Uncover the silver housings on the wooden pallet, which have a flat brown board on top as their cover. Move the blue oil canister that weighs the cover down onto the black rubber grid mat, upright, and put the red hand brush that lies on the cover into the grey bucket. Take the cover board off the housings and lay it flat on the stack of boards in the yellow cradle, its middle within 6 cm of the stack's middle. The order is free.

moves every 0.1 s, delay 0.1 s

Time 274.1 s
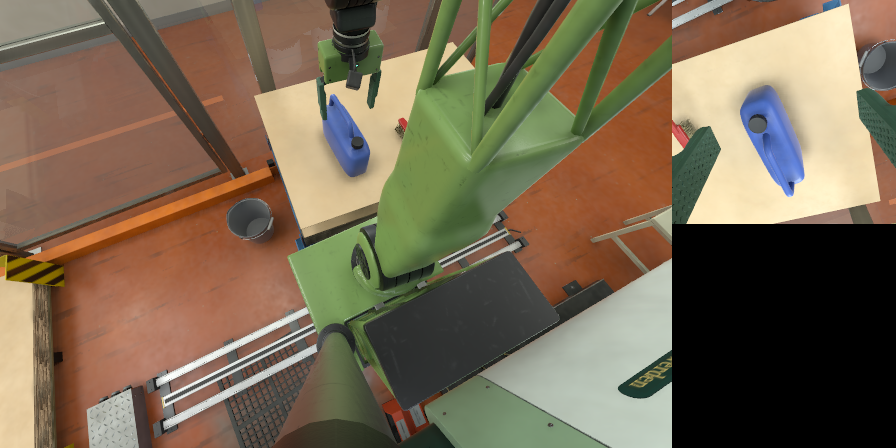C569 R508608364500600500405500470104e529456294 E475569

hold
E506499
E522498
E547496
E574494
E601491
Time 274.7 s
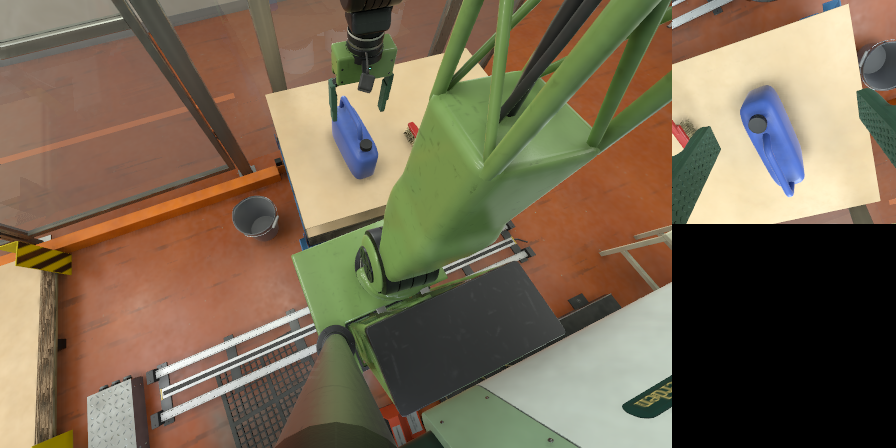C568 R518609363500600500403500477104e534456291 E480568

E625489
E645487
E660486
E670485
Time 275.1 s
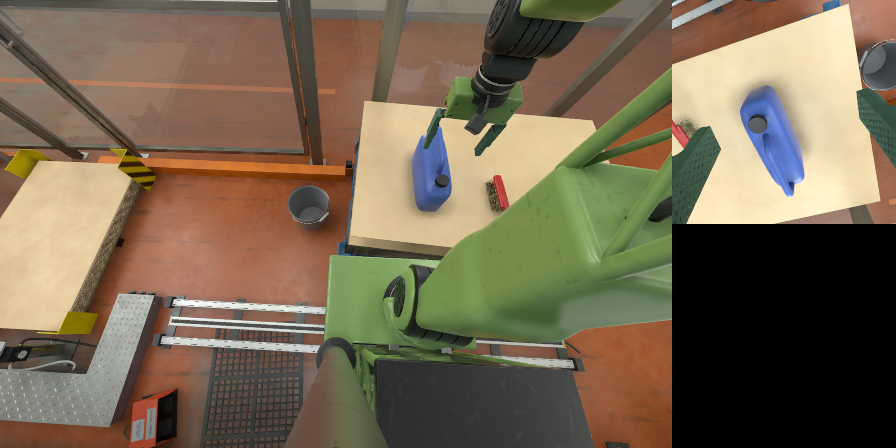C565 R584609332500600500406500534104e558457263 E513565

E674484
E671484
E663485
E649487
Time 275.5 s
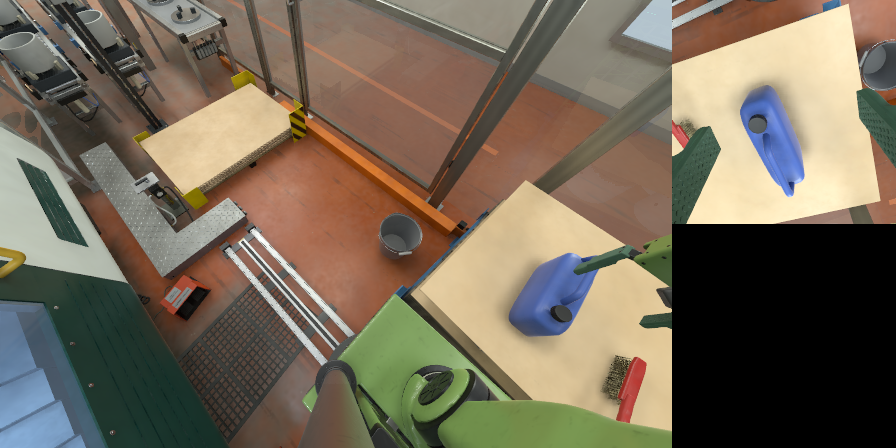C562 R626610260500600500446500584104e563458221 E550562

E631489
E608490
E581493
E552495
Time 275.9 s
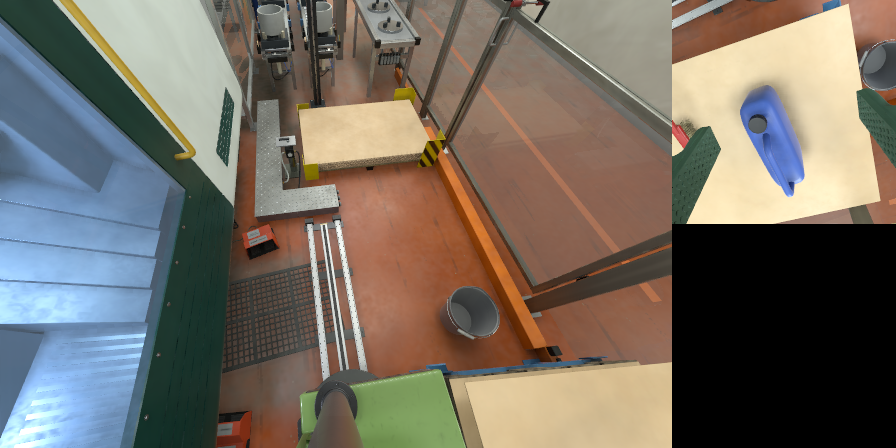C559 R618611184500600500503500600104e545458187 E585559

hold
hold
hold
hold
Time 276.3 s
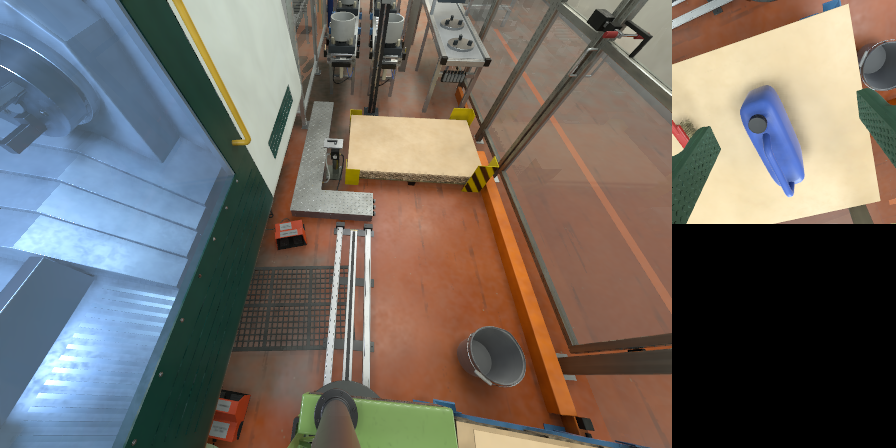C558 R607611163500600500521500598104e536459180 E595558

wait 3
E493499
E475497
E447493
E417488
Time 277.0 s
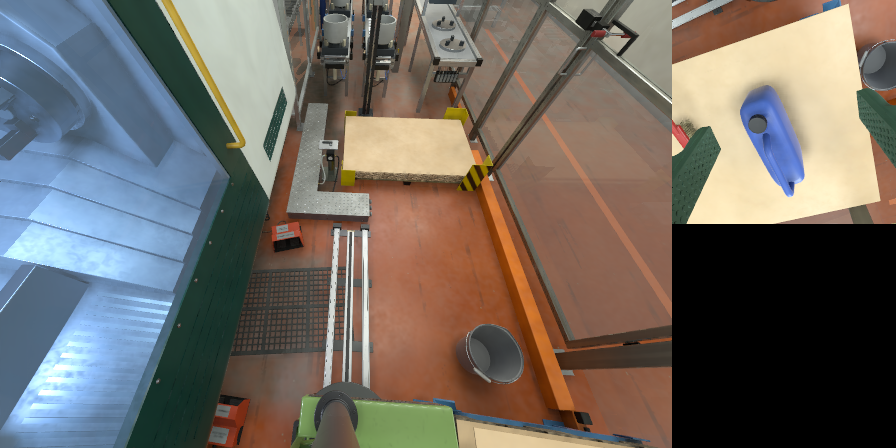C557 R613611173500600500513500599104e540459183 E590557

E389484
E365481
E347478
E337477
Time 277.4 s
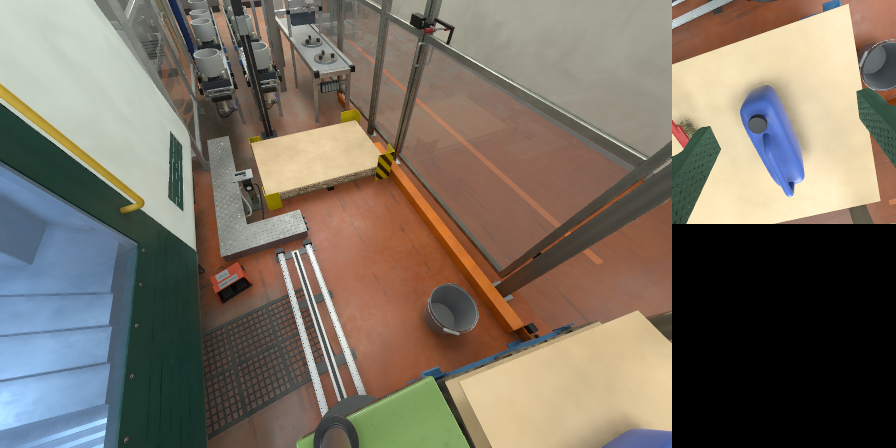C553 R628613237500600500460500592104e560460209 E559553

E334476
E340477
E353479
E372482
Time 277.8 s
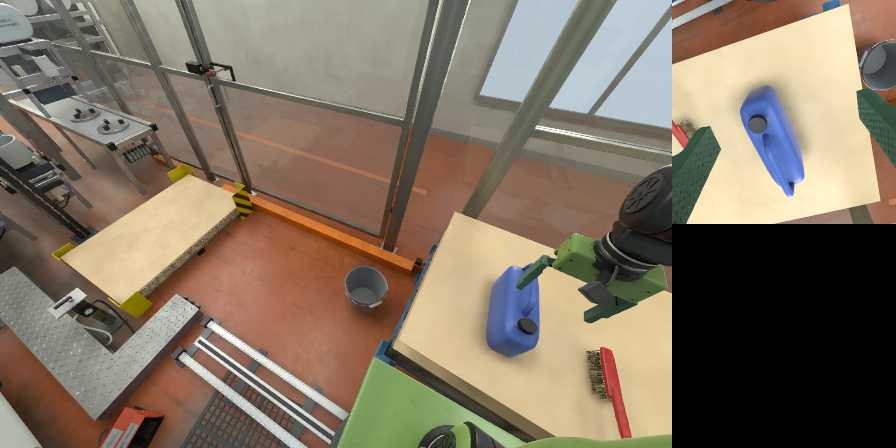C547 R595615317500600500411500545104e561462251 E519547

E398486
E429490
E460494
hold
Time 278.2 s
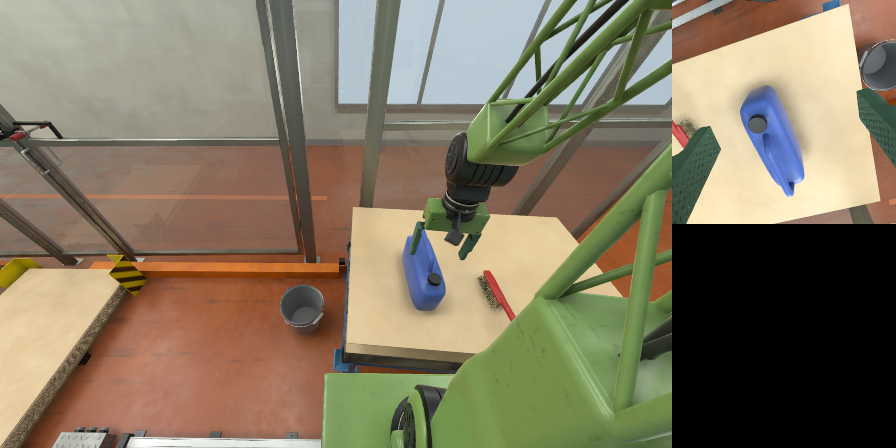C544 R557616344500600500400500509104e549463271 E498544

hold
hold
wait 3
B500501499
B500507491
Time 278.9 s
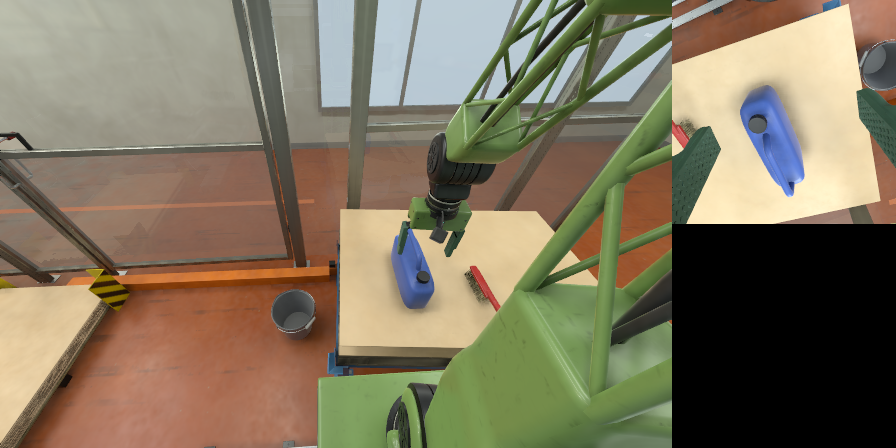C544 R555616345500600500400500507104e548463272 E497544

B500517479
B500529465
B499539453
B497547443
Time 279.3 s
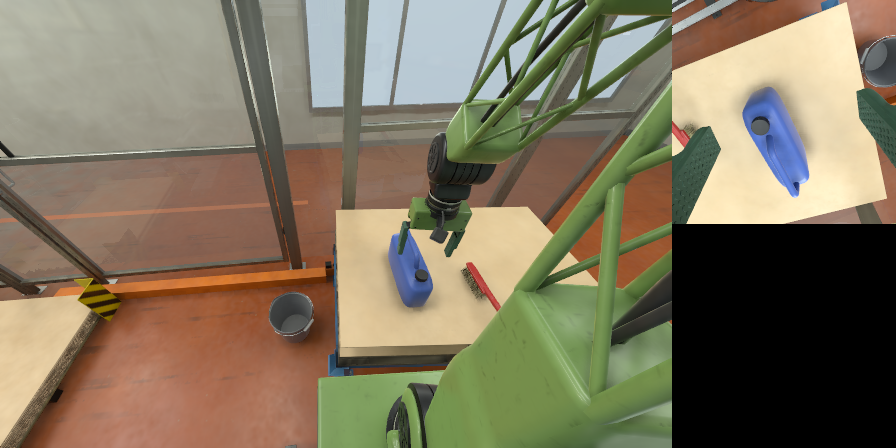C544 R555616345500600500400500507104e548463272 E497544

B495554435
B492559428
B487562425
B484562424
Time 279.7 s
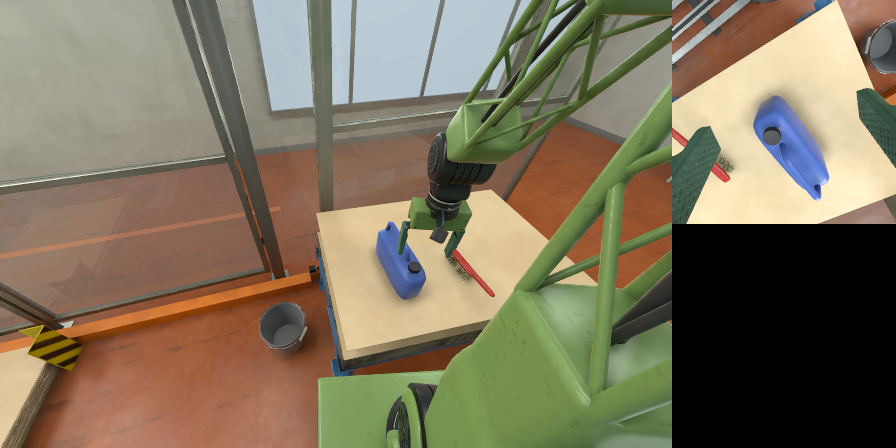C544 R555616345500600500400500507104e546463271 E497544

B482559426
B479554430
B478548436
B480540444
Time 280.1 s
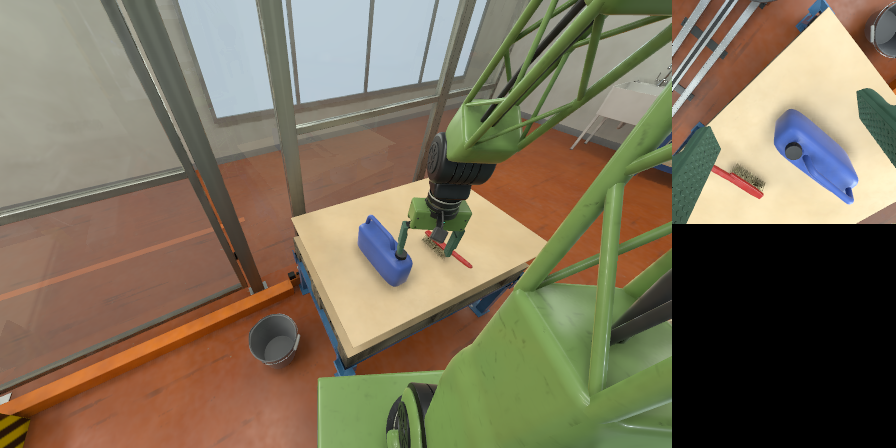C544 R555616346500600500400500507104e547463271 E497544

B482531455
B486522468
B492513481
hold
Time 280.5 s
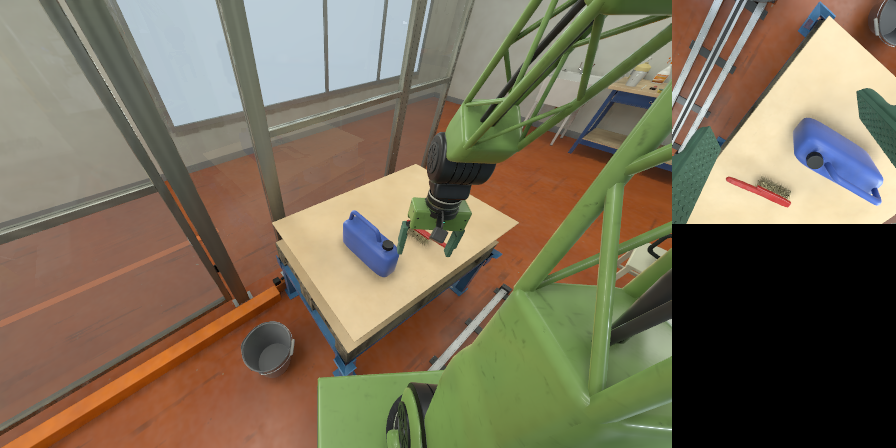C544 R555616346500600500400500507104e548463273 E497544

hold
hold
hold
hold
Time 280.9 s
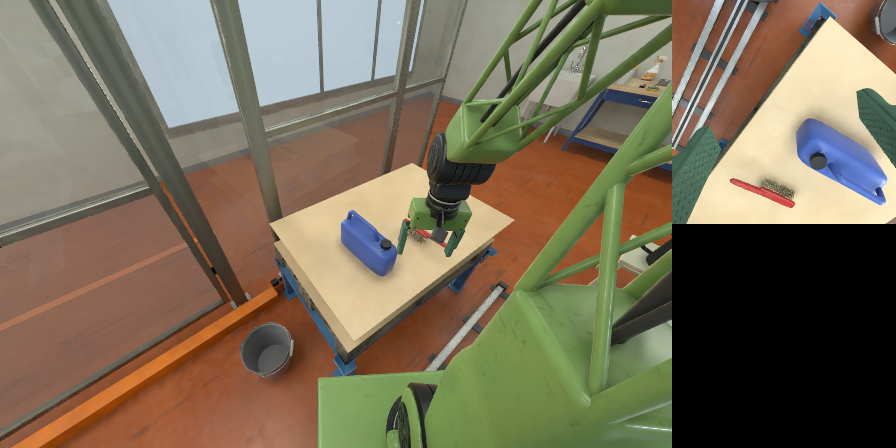C544 R555616345500600500400500507104e549463272 E497544

hold
hold
B500500498
B500500489
